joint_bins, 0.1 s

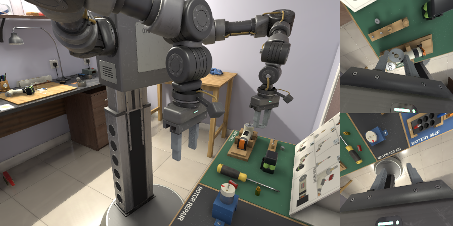R joints 112 31 -114 119 -70 11 -9, 462 -216 1010, 0 0 -100, 9 -100 0, 54. L joints 101 38 -119 117 -66 -3 -33, 455 269 913, 0 0 -100, -34 -94 0, 41. Torso joints 765. Base. Camera 744 -547 1291, -65 65 -39, 70 71 1

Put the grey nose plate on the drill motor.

129 128 128 128 128 129 128 126 132 133 123 140 129 124 110 71 127 128 128 128
